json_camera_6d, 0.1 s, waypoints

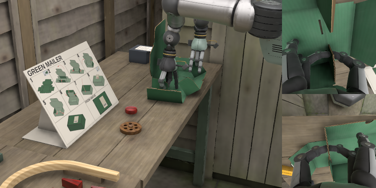R 288 -140 1954, -3 95 31, -32 29 -90, 0, tips 0 -11 128, 23 79 145, 0 4 131, -23 82 143. L 111 -26 1781, -11 97 23, -47 15 -87, 0, tips 0 14 130, 23 -84 142, 0 -4 130, -23 -84 143. Base. Camera 702, 1 -92 -39
{"right": {"position": [0.288, -0.140, 1.954], "rotation": [0.948, 0.128, -0.291, -0.316, 0.288, -0.904], "gripper": 0.000, "thumb": [0.000, -0.011, 0.128], "index": [0.023, 0.079, 0.145], "middle": [0.000, 0.004, 0.131], "ring": [-0.023, 0.082, 0.143]}, "left": {"position": [0.111, -0.026, 1.781], "rotation": [0.874, 0.204, -0.441, -0.474, 0.154, -0.867], "gripper": 0.000, "thumb": [0.000, 0.014, 0.130], "index": [0.023, -0.084, 0.142], "middle": [0.000, -0.004, 0.130], "ring": [-0.023, -0.084, 0.143]}, "base": [0.000, 0.000, 0.000]}

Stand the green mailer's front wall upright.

{"right": {"position": [0.254, -0.137, 1.964], "rotation": [0.948, 0.135, -0.289, -0.317, 0.285, -0.905], "gripper": 0.000, "thumb": [0.000, 0.003, 0.119], "index": [0.023, 0.079, 0.145], "middle": [0.000, -0.020, 0.110], "ring": [-0.023, 0.080, 0.144]}, "left": {"position": [0.113, -0.014, 1.782], "rotation": [0.862, 0.205, -0.464, -0.489, 0.097, -0.867], "gripper": 0.000, "thumb": [0.000, 0.004, 0.123], "index": [0.023, -0.077, 0.145], "middle": [0.000, 0.009, 0.123], "ring": [-0.023, -0.079, 0.145]}, "base": [0.000, 0.000, 0.000]}
